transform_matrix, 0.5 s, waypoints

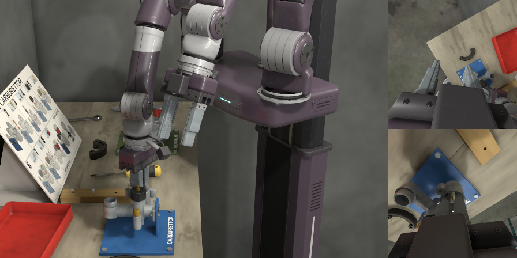R 402 75 904, 0 0 -100, -90 -44 1, 11. L 442 325 1153, 39 14 -91, 34 -94 0, 49. Base. Camera 935 1192 1583, -48 -79 -39, -85 52 0
right matrix: 0.444 -0.896 -0.005 0.402 -0.896 -0.444 -0.002 0.075 0.000 0.005 -1.000 0.904; gripper: 0.011
left matrix: 0.856 0.335 0.394 0.442 0.306 -0.942 0.136 0.325 0.417 0.004 -0.909 1.153; gripper: 0.049
base: 0.000 0.000 0.000

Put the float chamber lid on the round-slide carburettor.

right matrix: 0.444 -0.896 -0.005 0.402 -0.896 -0.444 -0.003 0.075 0.000 0.005 -1.000 0.921; gripper: 0.009
left matrix: 0.856 0.335 0.394 0.442 0.306 -0.942 0.137 0.325 0.417 0.003 -0.909 1.153
